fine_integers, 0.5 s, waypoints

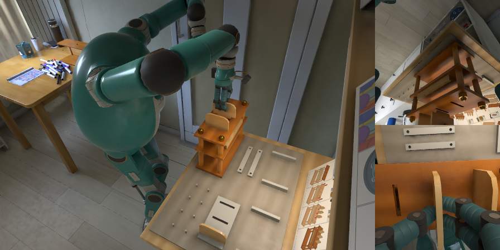R 397 -186 241, 1 -8 -100, -45 -89 7, 0, tips 0 -8 144, 12 9 146, -12 8 146. L 328 34 250, 12 -48 -87, 98 20 3, 126, tips 0 75 145, 12 -74 146, -12 -74 147. Base. Camera 323 -867 753, -6 75 -66, 100 4 -5
39706,-18551,24100,29830,-7042,493,0,0,-811,14443,1152,864,14584,-1151,840,14624,32782,3387,24975,17129,20754,-4283,12610,0,7526,14503,1151,-7359,14644,-1152,-7400,14653,0,0,0

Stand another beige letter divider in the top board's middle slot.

39695,-18579,23715,29781,-7053,487,0,0,1796,12840,1152,-1198,13538,-1152,-1427,13458,32722,3366,24944,17132,20750,-4280,12610,0,7556,14505,1151,-7316,14651,-1151,-7390,14660,1,22,0
